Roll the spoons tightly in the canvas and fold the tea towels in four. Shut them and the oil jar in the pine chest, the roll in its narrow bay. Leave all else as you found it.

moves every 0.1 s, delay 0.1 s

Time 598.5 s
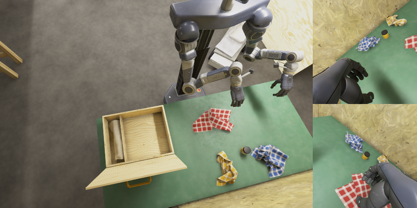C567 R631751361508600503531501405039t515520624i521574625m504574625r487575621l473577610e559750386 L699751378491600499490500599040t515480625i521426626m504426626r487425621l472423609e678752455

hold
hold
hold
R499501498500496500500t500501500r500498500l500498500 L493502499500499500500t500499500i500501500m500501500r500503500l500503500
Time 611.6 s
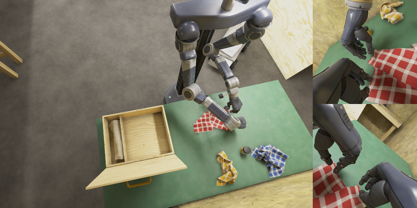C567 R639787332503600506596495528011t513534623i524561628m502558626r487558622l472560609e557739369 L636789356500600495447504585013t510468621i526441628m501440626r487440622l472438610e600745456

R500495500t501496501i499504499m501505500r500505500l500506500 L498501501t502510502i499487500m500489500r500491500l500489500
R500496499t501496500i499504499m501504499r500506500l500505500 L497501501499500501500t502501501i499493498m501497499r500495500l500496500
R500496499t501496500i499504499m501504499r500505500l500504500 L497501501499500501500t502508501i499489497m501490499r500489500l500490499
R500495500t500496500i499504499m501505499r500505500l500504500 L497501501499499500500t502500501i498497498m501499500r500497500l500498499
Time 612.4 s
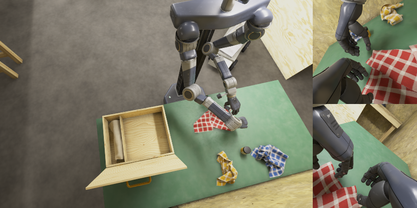C567 R640783330503600506596495528032t515523625i521570625m504570625r487571622l472572609e558738368 L633791356499600493445505584045t514483624i522423626m504423626r487423622l472421609e599744458

R501496500 L499505500t501504500i499497499m500497499r500497500l500496500
R500496500t500496500i500503500m500504500r500504500l500504500 L499505501500499500500r500498500
R500495500 L499505501m500499500
R500495500t500496500i500504500m500504500r500503500l500504500 L499505501i500499500m500499500
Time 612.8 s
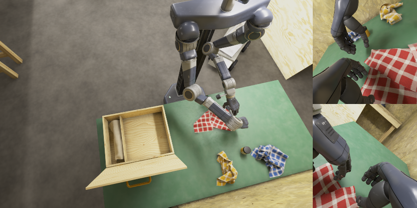C567 R640782330503600506596495528038t515520624i521573625m504573625r487574622l472576609e558737367 L632793356499600493445506583052t515487624i521420625m504420625r487419622l472417609e599744458

R500495500i500503500 L499505501
R500496499t501496500i500504500m500503500r500504500l500504500 L499505501499499500500m500499500r500499500l500499500
R500496499 L499505501
R500496500t500496500i500504500m500504500r500504500l500503500 L499505501i500499500
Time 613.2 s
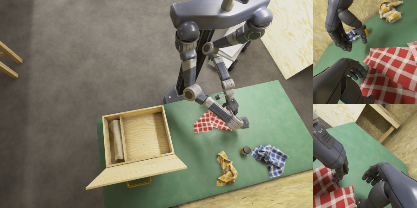C567 R640780329503600506596495528047t515516625i521578625m504578625r487578622l472581609e558736367 L632795356499600492444506583054t515488624i521419625m504419625r487418622l472416609e599744458

R501495500 L499505500
R500496500i500502500 L499504501
R500498501
hold
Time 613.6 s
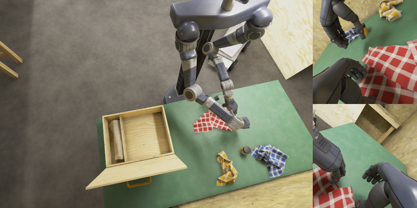C567 R640779329503600506596495528053t515513625i521581625m504581625r487581622l472583609e558736366 L631797356499600492444506583054t515488624i521418625m504419625r487418622l472416609e599744458

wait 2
L500501500
hold
L500501501
L500502501
hold
L500502501t501501501
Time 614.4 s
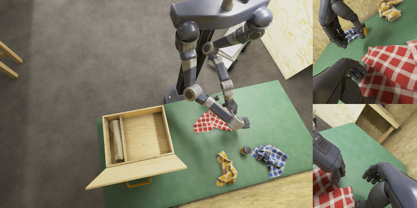C567 R640779329503600506596495528053t515512625i521581625m504581625r487581622l472583609e558736366 L631798356499600492444506583055t514488624i521418625m504419625r487418622l472416609e599744458

L500503501
Lt501498501i500502500m500502500r500502500l501501500
L500503501t501495500i500503500m500501500r500506500l501506500
L500502501t501500500i500501500r500502500l500503500
L500502501499500499500t501497500i500502500m500501500r500505500l500505500
Lt501486498i500507499m500504499l500503500
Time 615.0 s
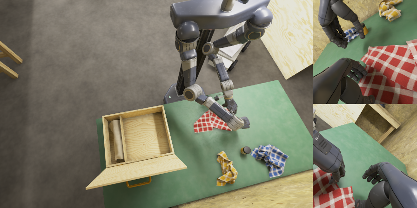C567 R640779329503600506596495528053t515512625i521581625m504581625r487581622l472583609e558736366 L631797356499600492444506583052t514487624i521420625m504420625r487422622l473420609e599744458

Lt501495500i500504500m500505500r500503500l500502500
L500502501498500499500t501499500i500501500m500501500r500502500l500502500
R500499501 Lt501492499i500505500m500503500r500505500l500505500
Lt500498500i500504500m500504500r500503500l500503500
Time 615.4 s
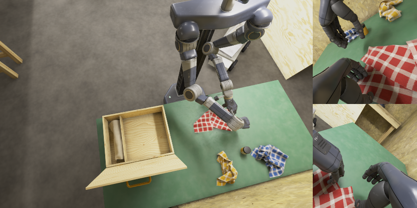C567 R640779329503600506596495528053t515512625i521581625m504581625r487581622l472583609e558736366 L631798356500600491444507583042t515480624i521425625m504424625r487425622l472423609e599744459

Lr500502500l500502500
L500501501499499499500t500500501i500500501m501500500r500503500l500503500
Lt501490499i500505500m500501500
Lt500498500i500504500m500504500r500503500l500503500
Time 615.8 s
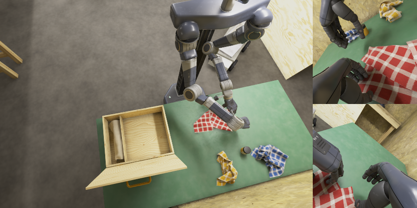C567 R640779329503600506596495528053t515512625i521581625m504581625r487581622l472583609e558736366 L631798355500600490444508582035t515477624i521428625m504427625r487429622l472427609e599744459

L500502501499500499500t500498500r500502500l500502500
Lm500504500
Lt500494499i500504499m500501500r500504500l500504500e510506503
Lt502481495i500511498m500504499e514510504
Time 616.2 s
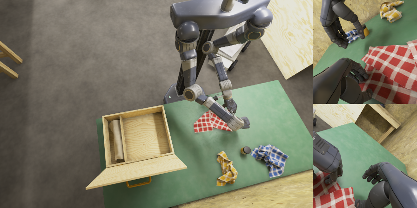C567 R640779329503600506596495528053t515512625i521581625m504581625r487581622l472583609e558736366 L631798356501599489444510582026t515473623i521432625m504431625r487432622l472430609e599743460

Lt503470489i499517495m500507498r500503500l500503500e517511504
Lt503473488i499515495m500508497r500503500l500503500e524514505
Lt501486494i500509497m500507498r500504500l500504500e531517505
L500500501t501500501i500505499m500502500r500505500l500505500e526514503
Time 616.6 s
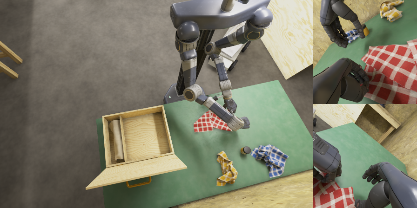C567 R640779329503600506596495528053t515512625i521581625m504581625r487581622l472583609e558736366 L631798356501599489444510582000t516450617i520443623m504437623r487436622l472434609e607748462

L500500501499500500500t500506504i500502501m500500502r500504500l500504500e516508501
Lt500509505i500500501r500504500l500504500e515506501
L500500501t499520506i500492502m500496502r500494500l501494500
Lm500496501
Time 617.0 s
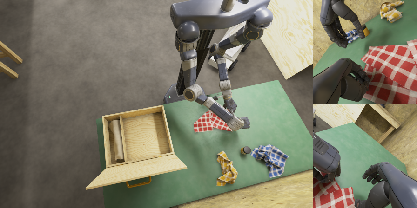C567 R640778329503600506596495528053t515512625i521581625m504581625r487581622l472583609e558736366 L631798355501599488444511582001t516457621i521443624m504438624r487441622l472440609e617753463

hold
Lt500511502l500498500
Lt500510502
Lt500510502
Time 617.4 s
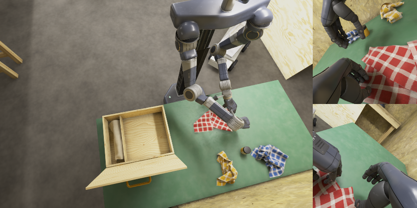C567 R640779329503600506596495528053t515512625i521581625m504581625r487581622l472583609e558736366 L631798355501599488444511582017t515467623i521435626m504435625r487434622l473432609e617753463

Lt500510502
hold
L499501502t500509502
L499500502501500501500t499509502
L500499501t499509501i500499500r500499500l500499500
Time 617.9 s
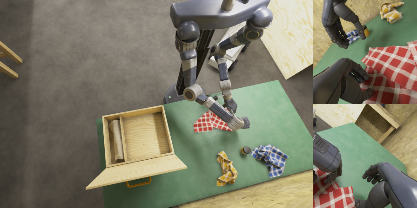C567 R640779329503600506596495528053t515512625i521581625m504581625r487581622l472583609e558736366 L631797355501599488444510582023t515473625i521435626m504435625r487434622l473432609e617753462

L500498501501500501500
L500497501501500501500i500498500m500499500l500498500
L500496501501500501500t500499500l500499500
L500495501501500501500t501495499m500498500r500499500l500499500
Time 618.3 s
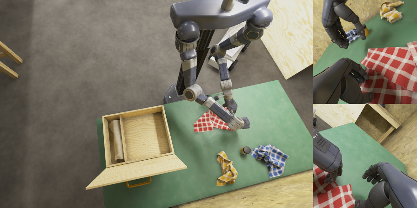C567 R640779329503600506596495528053t515512625i521581625m504581625r487581622l472583609e558736366 L631797356499600490443508582031t514480625i521434626m504434625r487433622l473431609e617753462

L500495500501500502500t501494499
L501496500t500499499i500496500m500495500r500495500l500496500
L500497500501500501500m500496500l500496500
Lt500506500i500493500m500493500r500493500l500493500
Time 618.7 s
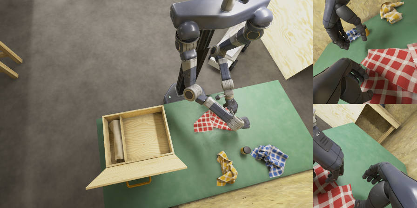C567 R640779329503600506596495528053t515512625i521581625m504581625r487581622l472583609e558736366 L631795355497600492443505582032t515476624i521430626m504430625r487429622l472428609e617753460

L500499500500500501500
L500499500t500507500i500493500m500494500r500494500l500493500
L500498500m500495500r500495500
L499498500500500501500t500506500i500494500m500494500r500494500l500494500
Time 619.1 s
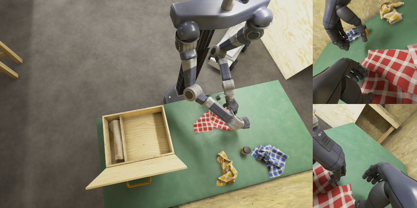C567 R640779329503600506596495528053t515512625i521581625m504581625r487581622l472583609e558736366 L631794355496600492443504582044t515482624i521424626m504424625r487423622l472421610e617754460

Lt500506500i500495500m500495500r500495500l500495500
L500500500
L500502501
L500504501
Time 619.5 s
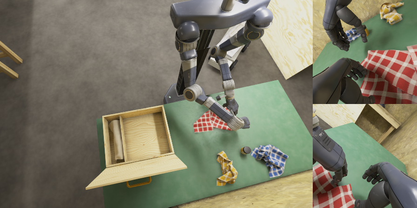C567 R640779329503600506596495528053t515512625i521581625m504581625r487581622l472583609e558736366 L631795354495600492443504582056t515489624i521418626m504418625r487418622l472415610e617754459

L500504501
L500504501
L500504501501500501500
L500504501
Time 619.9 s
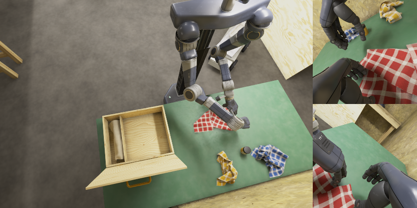C567 R640779329503600506596495528053t515512625i521581625m504581625r487581622l472583609e558736366 L631796354495600492443503582056t515489624i521418626m504418625r487418622l472415610e617754459

L500504501
L500504501
hold
hold
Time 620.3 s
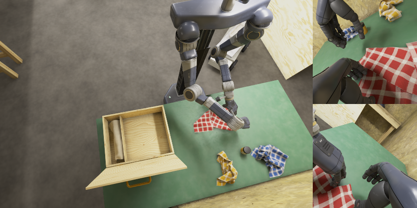C567 R640779329503600506596495528053t515512625i521581625m504581625r487581622l472583609e558736366 L631798354494600493443502582056t515489624i521418626m504418625r487418622l472415610e617754459

hold
L500501501t500499500
L500502501
Lt501499500
L500503501
Lm501499500
hold
Lt501499501
hold
L499502501
Lm499500500
Lt501499500
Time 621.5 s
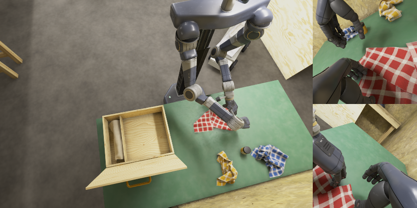C567 R640779329503600506596495528053t515512625i521581625m504581625r487581622l472583609e558736366 L631798354494600494443502582056t515489625i521418626m504417625r487418622l472415610e618754458

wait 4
L500503501
hold
Lt501499500
hold
L500502501t501496500i500502500m500501500r500505500l500506500
Lt501489499i500506499m500503500
Lt501478497i500511499m500506500r500505500
L500503501499500499500t502467492i500517497m500510498r500504500l500503500
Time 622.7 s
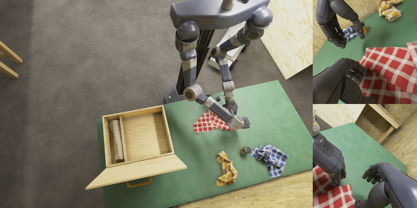C567 R640779329503600506596495528053t515512625i521581625m504581625r487581622l472583609e558736366 L631798355494600494443502582053t515487624i521420626m504418625r487421622l472420610e618754459

Lt502473493i500515497m500511498r500506500l500505500
Lt501489497i500509498m500509499r500508500l500508500
L499501501t500502501i500502500r500506500l500506500
Lt499513505i500494502m500499502r501500500l500500499
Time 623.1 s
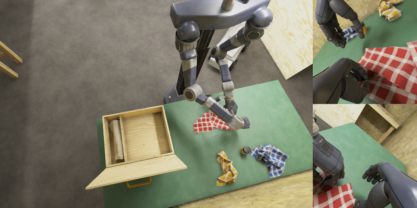C567 R640779329503600506596495528053t515512625i521581625m504581625r487581622l472583609e558736366 L631798354495600493443503582007t517456618i521438622m504429623r487428622l472426610e618754459

Lt498521506i500488503m500494502r500495500l500494500
Lt498521504i500488502m500493502r500493500l500493500
Lt499516502m500492502
Lt499514501m500495501
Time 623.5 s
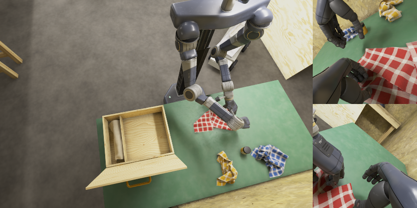C567 R640779329503600506596495528053t515512625i521581625m504581625r487581622l472583609e558736366 L631798354495600492443503582033t515474623i521426625m504426625r487425622l472422609e618754459

L500503502500500500500t499512501m500496501
Lt500511501
Lt500510501
hold
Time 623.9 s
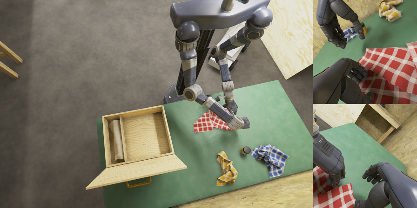C567 R640779329503600506596495528053t515512625i521581625m504581625r487581622l472583609e558736366 L631798354495600492443503582043t515482624i521425625m504423625r487423622l472422609e618754459

hold
Lt500503501r500503500l500502500
L499503502t500494500i500503500m500502500r500505500l500505500
Lt500488499i500506499m500503499
L500502501t501484498i500508499m500505499r500503500
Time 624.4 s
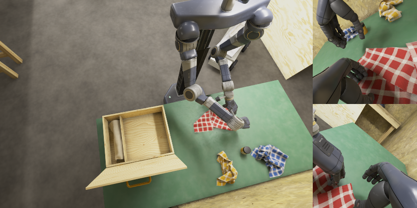C567 R640779329503600506596495528053t515512625i521581625m504581625r487581622l472583609e558736366 L631798355495600493443503582040t515480624i521427625m504424625r487428622l472426609e617754459

Lt501489498i500505499r500503500l501503500
L501502500t500496499m500504500r500504500l500504500
Lt500501500i500501500r500504500l500504500
L499502502t499504501i500499501m500501501r500501500l500501500
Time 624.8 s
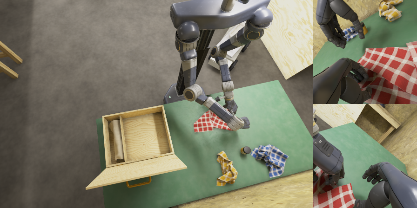C567 R640779329503600506596495528053t515512625i521581625m504581625r487581622l472583609e558736366 L631798354495600492443503582025t516470622i521432624m504428624r487431622l472429609e618754459

Lt499506502i500497501r500497500l500497500
L499503502t499508502i500496501m500499501r500495500l500495500
L499503501500500500500i500498501m500501501r500497500l500497500
Lt499508502i500499500
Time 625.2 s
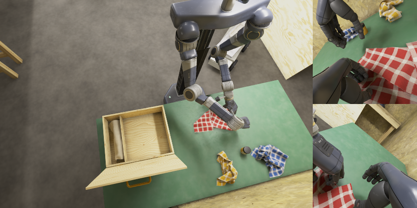C567 R640779329503600506596495528053t515512625i521581625m504581625r487581622l472583609e558736366 L631798354495600492443504582028t515472623i521429626m504428625r487428622l472426609e618754459

Lt499505502i500502500m500502501r500502500l500502500
L499503502t500497500i500504499m500501500r500506500l500506500
L499504502500500500500t501491498i500507499m500502499r500506500l500506500
Lt501491498i500507499m500503499r500505500l500505500
L500503501t501495499i500503500m500502500
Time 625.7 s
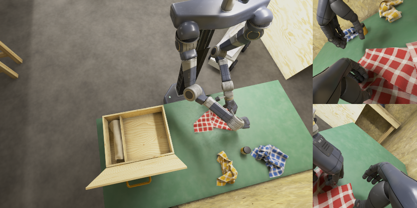C567 R640779329503600506596495528053t515512625i521581625m504581625r487581622l472583609e558736366 L631798354495600492443504582024t515470623i521433625m504430625r487433622l472431610e618754459

Lt500501501r500502500l501502500
Lt499503501r500502500l501502500
Lt499504501i500499500r500502500l500502500
Lr500502500l500502500
Lt499504501
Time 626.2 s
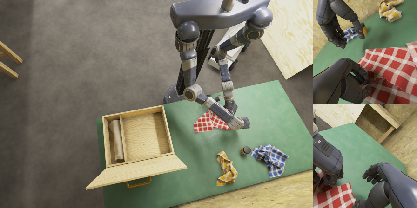C567 R640779329503600506596495528053t515512625i521581625m504581625r487581622l472583609e558736366 L631798354496600491443505582017t516466623i521436625m504432624r487437622l472435610e618754459

L499503502t500501501i500501500m500501501
L499503502500500500500t500496499i500504499m500502500
Lt501488496i500508498m500504499
Lt502479491i499512496m500507498r500501500l500501500
L500503501500500500500t503477490i499512496m500507498
